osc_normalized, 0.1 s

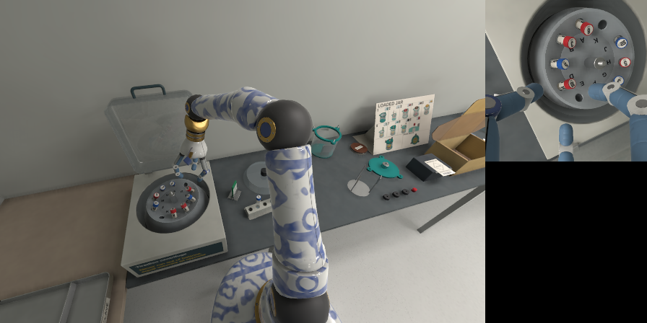R 520 178 235, -13 27 -95, 75 65 8, 59, tips 0 -38 147, 32 19 146, -32 19 147. Base. Camera 18 128 770, 68 -20 -71, -28 -96 0

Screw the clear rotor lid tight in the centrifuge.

[0.034, -0.122, -0.013, -0.027, -0.036, 0.106, 0.17, 0.000, 0.000, 0.000, 0.000, 0.000, 0.000, 0.000, 0.000, 0.000, 0.000, 0.000, 0.000]
